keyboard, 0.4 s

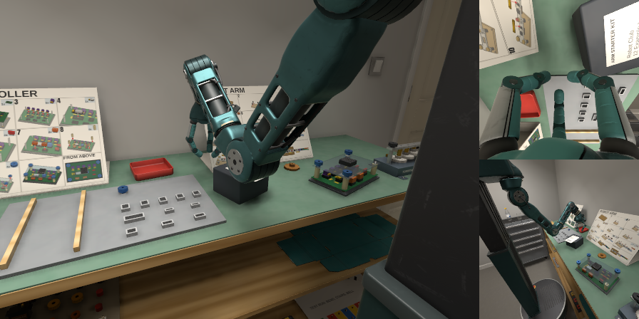R -88 265 746, 1 100 1, -10 1 -100, 32, tips 0 -25 152, 21 12 152, -21 12 153. Base. Camera 365, 1 36 93, 100 -3 0

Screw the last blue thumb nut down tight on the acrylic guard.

> a122 s52 q22 x1
